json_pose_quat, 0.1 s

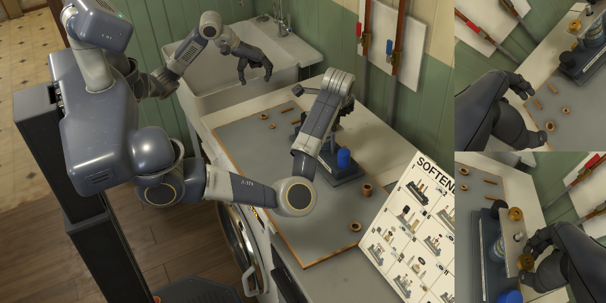R 616 -47 1026, 0 -1 -100, 59 81 -1, 24, tips 15 29 125, 24 69 125, 6 65 126, -10 40 66, -21 39 60. L 506 252 1065, 0 0 -100, -97 26 0, 60, tips 15 -9 124, 24 -84 125, 7 -85 126, -10 -40 66, -21 -40 59. Base. Camera 44 -940 1839, 20 74 -64, 92 -37 -15
{"right": {"position": [0.616, -0.047, 1.026], "rotation": [0.001, 0.310, 0.951, -0.003], "gripper": 0.024, "thumb": [0.015, 0.029, 0.125], "index": [0.024, 0.069, 0.125], "middle": [0.006, 0.065, 0.126], "ring": [-0.010, 0.040, 0.066], "little": [-0.021, 0.039, 0.060]}, "left": {"position": [0.506, 0.252, 1.065], "rotation": [0.001, -0.609, 0.793, 0.000], "gripper": 0.060, "thumb": [0.015, -0.009, 0.124], "index": [0.024, -0.084, 0.125], "middle": [0.007, -0.085, 0.126], "ring": [-0.010, -0.040, 0.066], "little": [-0.021, -0.040, 0.059]}, "base": [0.000, 0.000, 0.000]}

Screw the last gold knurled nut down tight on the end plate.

{"right": {"position": [0.614, -0.046, 1.026], "rotation": [0.000, 0.509, 0.861, -0.003], "gripper": 0.008, "thumb": [0.016, 0.035, 0.123], "index": [0.023, 0.066, 0.124], "middle": [0.006, 0.061, 0.124], "ring": [-0.010, 0.041, 0.065], "little": [-0.021, 0.039, 0.059]}, "left": {"position": [0.504, 0.252, 1.065], "middle": [0.007, -0.084, 0.126], "ring": [-0.010, -0.041, 0.065], "little": [-0.022, -0.040, 0.059]}}
